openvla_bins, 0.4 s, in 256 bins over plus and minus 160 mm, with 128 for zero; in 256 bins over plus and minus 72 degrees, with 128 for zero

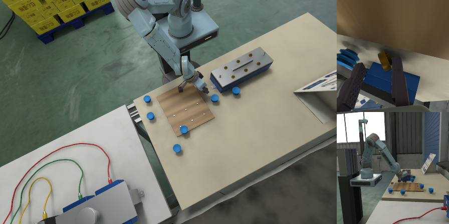R 187 -134 914, 64 46 62, -35 -54 76, 42. Base. Camera 837, -15 -37 -92

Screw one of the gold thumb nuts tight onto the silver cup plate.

124 121 130 130 121 129 147 128 128 128
